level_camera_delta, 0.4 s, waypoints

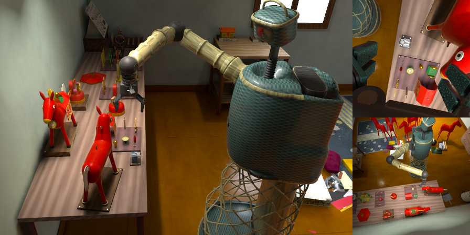R -198 822 1328, -1 100 -7, -100 -1 -4, 112. Base. Camera 1153, 2 54 84, 100 -4 0

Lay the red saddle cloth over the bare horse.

R428551619505496499500 B500500500
